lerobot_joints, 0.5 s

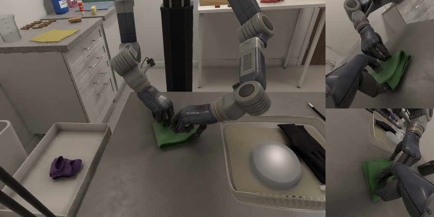R joints -9 24 -4 79 31 -79 -52, 501 -22 787, 0 0 -100, 42 91 0, 11, tips 15 34 124, 24 59 125, 6 59 125, -10 40 66, -21 39 60. L joints 13 59 -57 25 104 -83 -108, 564 60 796, -2 -32 -95, 24 92 -32, 40, tips 15 -19 125, 24 -74 125, 7 -74 126, -10 -40 66, -22 -39 60. Torso joints 571. Base. Camera 1062 78 1267, -79 -14 -60, -11 99 -8
{"right_j1.pos": -9.0, "right_j2.pos": 23.9, "right_j3.pos": -3.5, "right_j4.pos": 79.0, "right_j5.pos": 30.6, "right_j6.pos": -79.4, "right_j7.pos": -51.9, "right_grip.pos": 11, "right_thumb_x.pos": 15.5, "right_thumb_y.pos": 33.8, "right_thumb_z.pos": 124.3, "right_index_x.pos": 23.7, "right_index_y.pos": 59.5, "right_index_z.pos": 124.7, "right_middle_x.pos": 6.2, "right_middle_y.pos": 59.1, "right_middle_z.pos": 125.0, "right_ring_x.pos": -9.8, "right_ring_y.pos": 40.2, "right_ring_z.pos": 66.0, "right_little_x.pos": -21.3, "right_little_y.pos": 39.4, "right_little_z.pos": 59.7, "left_j1.pos": 13.3, "left_j2.pos": 59.0, "left_j3.pos": -57.3, "left_j4.pos": 25.1, "left_j5.pos": 104.4, "left_j6.pos": -83.4, "left_j7.pos": -108.4, "left_grip.pos": 41, "left_thumb_x.pos": 15.0, "left_thumb_y.pos": -19.3, "left_thumb_z.pos": 124.5, "left_index_x.pos": 23.6, "left_index_y.pos": -74.3, "left_index_z.pos": 125.3, "left_middle_x.pos": 6.6, "left_middle_y.pos": -73.9, "left_middle_z.pos": 125.7, "left_ring_x.pos": -9.7, "left_ring_y.pos": -40.4, "left_ring_z.pos": 66.3, "left_little_x.pos": -21.6, "left_little_y.pos": -39.2, "left_little_z.pos": 59.9, "t1.pos": 570.5, "forward.pos": 0.0, "left.pos": 0.0, "turn_left.pos": 0.0}

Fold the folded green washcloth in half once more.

{"right_j1.pos": -9.0, "right_j2.pos": 23.9, "right_j3.pos": -3.5, "right_j4.pos": 78.7, "right_j5.pos": 30.5, "right_j6.pos": -79.3, "right_j7.pos": -51.9, "right_grip.pos": 14, "right_thumb_x.pos": 15.8, "right_thumb_y.pos": 32.5, "right_thumb_z.pos": 124.5, "right_index_x.pos": 24.5, "right_index_y.pos": 60.6, "right_index_z.pos": 125.5, "right_middle_x.pos": 6.2, "right_middle_y.pos": 60.8, "right_middle_z.pos": 125.7, "right_ring_x.pos": -9.9, "right_ring_y.pos": 39.7, "right_ring_z.pos": 66.6, "right_little_x.pos": -20.5, "right_little_y.pos": 39.4, "right_little_z.pos": 59.4, "left_j1.pos": 13.8, "left_j2.pos": 57.7, "left_j3.pos": -57.4, "left_j4.pos": 30.1, "left_j5.pos": 103.5, "left_j6.pos": -81.8, "left_j7.pos": -104.7, "left_grip.pos": 41, "left_thumb_x.pos": 14.6, "left_thumb_y.pos": -19.2, "left_thumb_z.pos": 123.8, "left_index_x.pos": 23.5, "left_index_y.pos": -74.0, "left_index_z.pos": 126.1, "left_middle_x.pos": 6.6, "left_middle_y.pos": -74.1, "left_middle_z.pos": 125.8, "left_ring_x.pos": -10.6, "left_ring_y.pos": -40.5, "left_ring_z.pos": 65.8, "left_little_x.pos": -21.3, "left_little_y.pos": -38.4, "left_little_z.pos": 59.4, "t1.pos": 570.4, "forward.pos": 0.1, "left.pos": 0.0, "turn_left.pos": 0.0}
